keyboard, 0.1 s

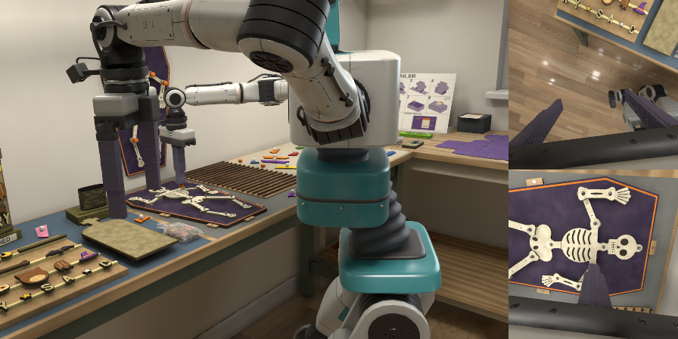R -247 433 1473, 0 100 0, -68 0 74, 0. L -196 241 743, 0 100 0, 18 0 98, 128. Base. Camera 478, -1 27 96, 100 4 0

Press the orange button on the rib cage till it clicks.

-
